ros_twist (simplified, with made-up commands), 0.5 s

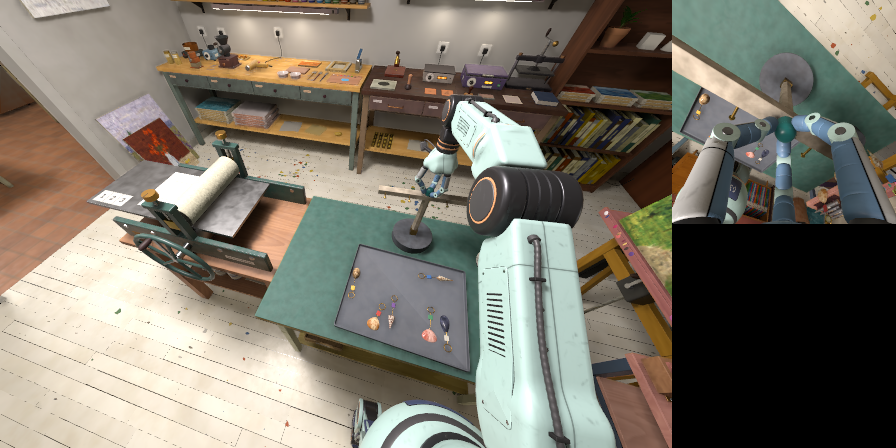R 662 64 265, -5 -1 -100, 11 -99 0, 18, tips 0 -16 146, 16 9 146, -15 8 146. Base. Camera 42 229 767, 62 16 -77, 24 -97 0

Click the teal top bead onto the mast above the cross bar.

twist: {linear: {x: 0.000, y: 0.000, z: 0.000}, angular: {x: 0.00, y: 0.00, z: 0.00}}
gripper: {position: 0.063}
thumb: {thumb_x: 0.000, thumb_y: -0.046, thumb_z: 0.003}
index: {index_x: 0.038, index_y: 0.021, index_z: 0.003}
middle: {middle_x: -0.040, middle_y: 0.023, middle_z: 0.003}
cmd_vel: {linear: {x: 0.000, y: 0.000}, angular: {z: 0.000}}
